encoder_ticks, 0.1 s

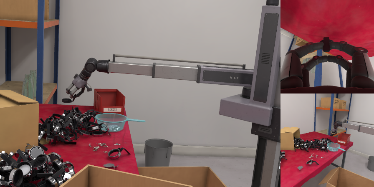R joints -36 235 237 -16 -60 -60, 956 581 91, 54 10 -83, -18 98 0, 8, tips 18 -13 130, 18 11 131, -18 6 130, -18 -5 130. Torso joints 686. Camera -774 2070 606, 61 -76 -20, -77 -64 7
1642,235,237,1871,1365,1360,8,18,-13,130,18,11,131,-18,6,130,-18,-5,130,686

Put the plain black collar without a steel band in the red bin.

1643,237,238,1877,1356,1356,0,18,-3,125,18,-5,121,-18,-7,121,-18,8,121,715
